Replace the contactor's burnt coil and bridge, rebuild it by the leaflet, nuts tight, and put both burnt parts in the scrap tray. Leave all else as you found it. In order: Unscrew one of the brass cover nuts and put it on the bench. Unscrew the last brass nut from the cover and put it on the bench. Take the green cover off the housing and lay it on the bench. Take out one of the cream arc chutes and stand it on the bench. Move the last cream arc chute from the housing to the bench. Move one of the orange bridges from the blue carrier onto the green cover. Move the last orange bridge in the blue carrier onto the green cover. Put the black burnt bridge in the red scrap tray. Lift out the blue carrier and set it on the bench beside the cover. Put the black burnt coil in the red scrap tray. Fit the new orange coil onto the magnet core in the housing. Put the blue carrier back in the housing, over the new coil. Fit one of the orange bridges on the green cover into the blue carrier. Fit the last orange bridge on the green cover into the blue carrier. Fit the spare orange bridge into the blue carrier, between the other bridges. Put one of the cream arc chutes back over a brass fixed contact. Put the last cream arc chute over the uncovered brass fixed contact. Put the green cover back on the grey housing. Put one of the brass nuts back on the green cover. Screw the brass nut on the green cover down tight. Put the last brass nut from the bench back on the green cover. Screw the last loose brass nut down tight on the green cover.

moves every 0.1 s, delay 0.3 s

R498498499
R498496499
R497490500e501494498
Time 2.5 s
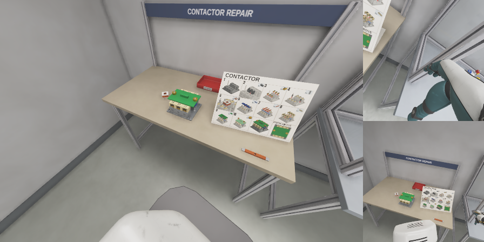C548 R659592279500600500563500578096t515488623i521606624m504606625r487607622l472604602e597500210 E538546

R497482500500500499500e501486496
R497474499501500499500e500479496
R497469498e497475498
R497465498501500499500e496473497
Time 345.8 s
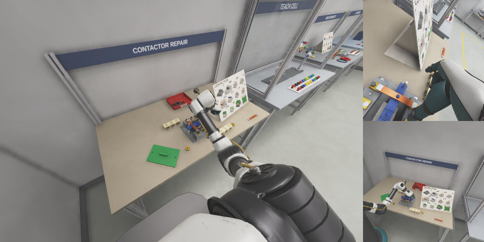C546 R547640399493599510583500555072t515488623i516606624m506543575r490540566l479539559e549618306 E469546

R499498498 B492460499
B492457499
B492455499
B491454499
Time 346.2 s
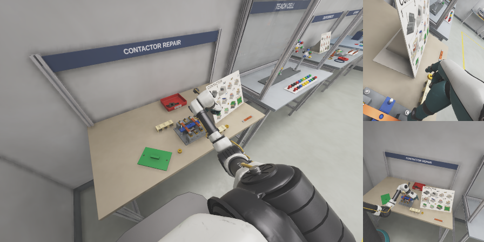C546 R547640399493599510583500555072t515488623i516606624m506543575r490540566l479539559e549618305 E469546

B491452499
B491451498
B491450498
B491451499
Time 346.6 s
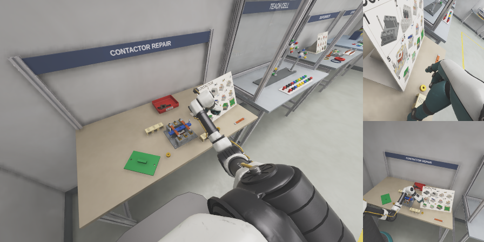C546 R546640398493599510583500555072t515488623i516606624m506543575r490540566l479539559e547618305 E468546

B491452499
B491453499
B491456499
B492458499
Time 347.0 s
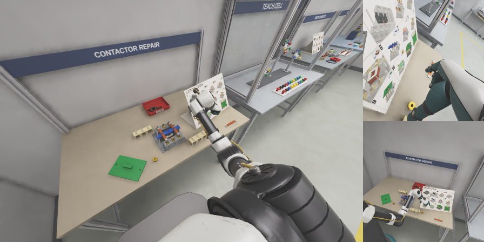C546 R546640398493599510583500555072t515488623i516606624m506543574r490540566l479539559e547618305 E468546

B493461499
B493463499
B494467499
B495471499
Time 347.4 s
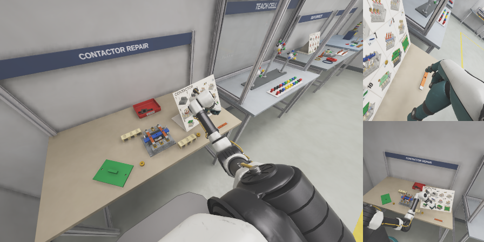C546 R546640398493599510583500555072t515488623i516606624m506543575r490540566l479539559e547618305 E468546

B496476499
B496481499
B497486500
B498491500
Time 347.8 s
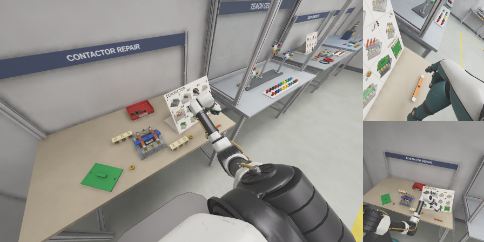C546 R545640398493599510583501555072t515488623i516606624m506543575r490540566l479539559e547618305 E468546

B499495500
hold
hold
hold
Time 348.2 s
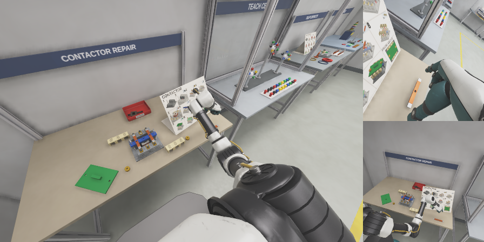C546 R545640398493599510583500555072t515488623i516606624m506543575r490540566l479539559e548619305 E468546

hold
R503502499500492499500t500506501i500497501
R504505500500485499500t500516501i500488502
R506507499500481498500t499515499
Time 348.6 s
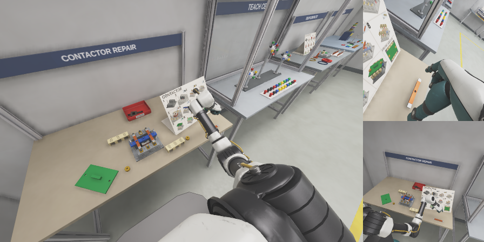C546 R546640398493599510583500555072t515488623i516606624m506543575r490540566l479539559e550618306 E469546

R506506500500480499500t499512494i499487496
R505507499500480499500t500511487i499489491
R505507500500481499500t501511485i501487483
R504507500500481498500t501512488i501489486
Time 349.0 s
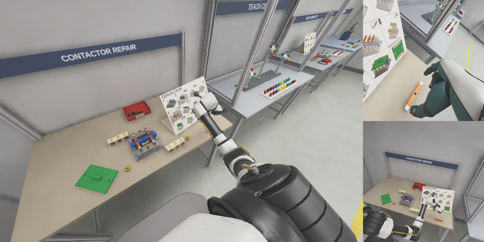C546 R548643399493599508571499570050t515503623i516594626m506543574r490540566l479539559e555619303 E468546

R505506500500480498500t501513494i501490492
R505507500500480499500t501508498i501490498
R505507500500481499500t501503500i501495500
R505507500500481499500i500496500
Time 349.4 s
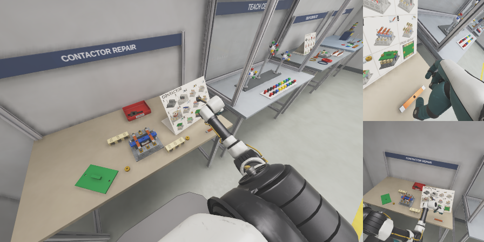C546 R550646399494600506549498587027t516518607i516577608m506543574r490540566l479539559e565617300 E468546

R505507500500481498500t500499500i500498500
R505507500500480498500t500502500
R505507500500480498500t500501499i501498499r500500499
R505506500500481499500t500505498i501494498m500500498r500501498l500501499
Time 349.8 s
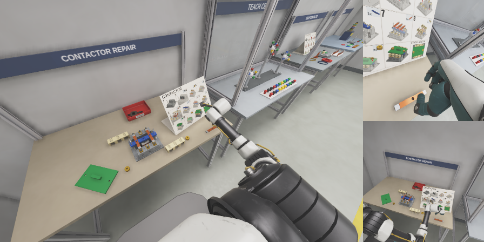C546 R552650399494600503524498597018t517524607i517569608m506543574r490540566l479539559e574613297 E468546

R505507500500481499500t500502499i500498499m500500499r500500499l500501500
R505507500500481499500t500506498i500495498m500500498r500500498l500501499
R505507500500481498500t500499501i499503501m500500501r500500501l500500501
R504507500500481499500
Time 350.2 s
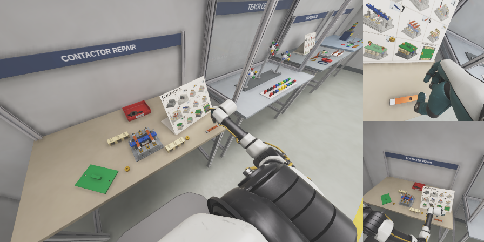C546 R554653399496600502497498600012t517527606i518565607m506543573r490540565l479539559e581608297 E468546

R503506500500480499500
R503505500500480498500
R502504500500481498500
R503507500500485499500
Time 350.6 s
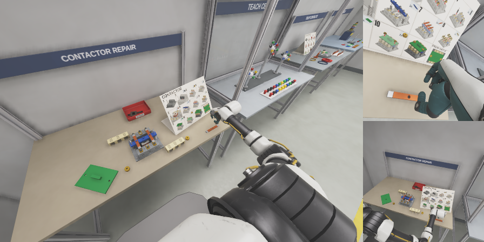C546 R556657400498600500470499595013t517527606i517567607m507543574r490540566l478539559e583605298 E468546

R503510500500489499500
R502517499
R501519499500498500500
R500514498
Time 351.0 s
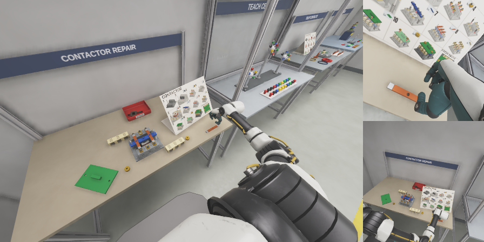C546 R558660400499600500448500586014t517526606i517567607m507543574r490540566l478539560e583603301 E468546

hold
hold
R500498499
hold
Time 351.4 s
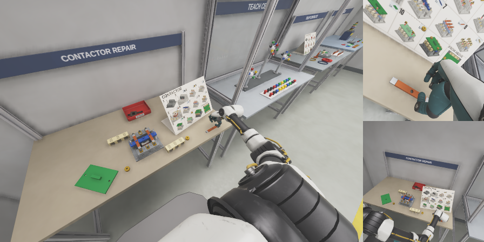C546 R559667400499600500445500584014t517526606i517567607m507543574r490540566l478539560e579606302 E468546

hold
R499509497
R498520496
R498527495
R498525497
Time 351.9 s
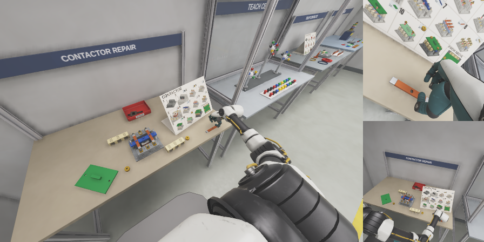C546 R559667400500600500446500584014t517526606i517567607m507543574r490540566l478539560e579606302 E468546

R499519498
R499513499
R499506499
hold
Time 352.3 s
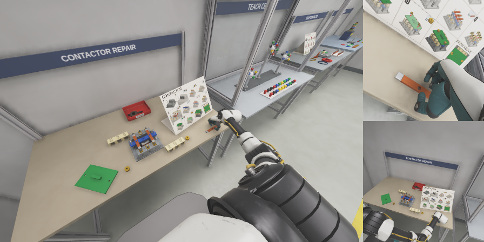C546 R558676399500600500446500584014t517526606i517567607m507543574r490540566l478539560e574610302 E468546

Ri500501501
hold
hold
Rt500505500i500496501
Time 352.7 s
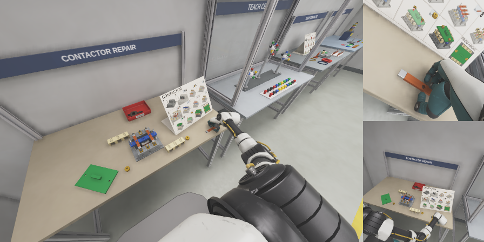C546 R559680400500600500445500584014t517526606i517567607m507543574r490540566l478539560e572611303 E468546

hold
Ri500496501
Ri500496501
R500501497t500497501i500496501
Ri500496501
Ri500496500
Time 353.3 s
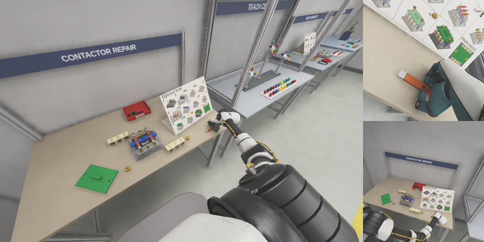C546 R558680400500600500446500584008t517530606i518563607m507543574r490540566l478539560e572611303 E468546

Rt500501500i500499500
Rt501505499i501498499m500500498r500500498l501500499
Rt501507497i501495497m500500497r500500497l501500497
R500498497t501507497i501494497m500500497
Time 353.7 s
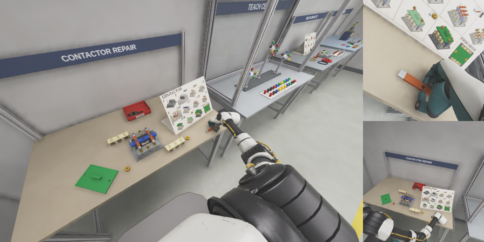C546 R558680400499600500446499584008t517529606i518559607m507543574r490540566l478539560e572611303 E468546

R500492498t501507497i501493497m500500497r500500497l501500497
R500482498m500500497r500500497
R499470499t500506497m500500497l500500498
R499462499i501492496m500500497r500500497l500500498
